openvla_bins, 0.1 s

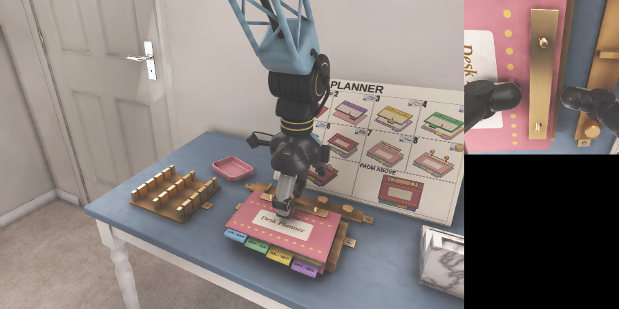R 133 105 646, 7 86 50, 48 -47 74, 36, tips 0 -31 157, 30 122 159, 0 29 160, -30 124 157. Base. Camera 450, -2 -89 -46

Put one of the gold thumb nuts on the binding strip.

128 124 126 128 128 128 61 128 128 128 128 128 128 128 128 128 128 128 128 128 128 128
